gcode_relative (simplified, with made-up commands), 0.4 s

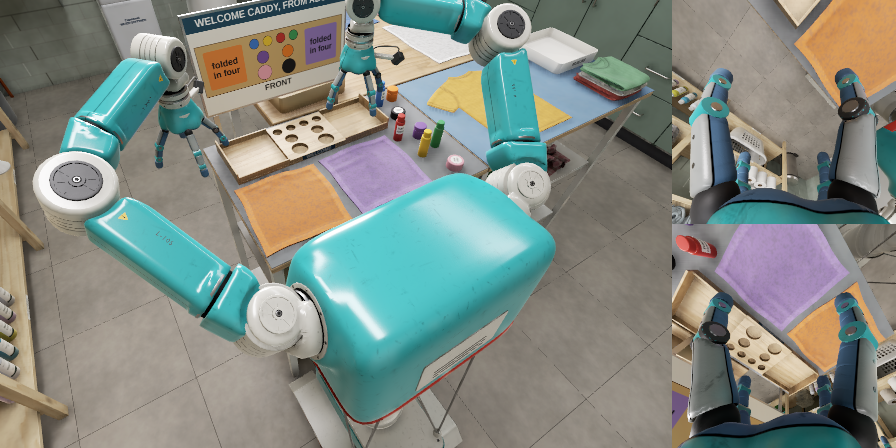R 458 -153 237, 0 0 -100, 0 100 0, 126, tips 0 -73 123, 72 0 123, 0 72 123, -72 0 123. L 501 241 200, 0 0 -100, 0 -100 0, 126, tips 0 73 123, 73 0 123, 0 -73 123, -73 0 123. Base. Camera -200 326 747, 52 -35 -78, -53 -85 2

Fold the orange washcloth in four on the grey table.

T1 G91 G1 X-8.6 Y7.3 Z0.2 A0.0 B0.0 C2.5 S109.2
T1 M100 (thumb) 0.0 12.2 0.0
T1 M100 (index) -12.2 0.0 0.0
T1 M100 (middle) 0.0 -12.2 0.0
T1 M100 (ring) 12.2 0.0 0.0
T2 G91 G1 X-8.5 Y-4.3 Z0.0 A0.0 B0.2 C-2.5 S109.6
T2 M100 (thumb) 0.0 -12.3 0.1
T2 M100 (index) -12.3 0.0 0.1
T2 M100 (middle) 0.0 12.3 0.1
T2 M100 (ring) 12.3 0.0 0.1
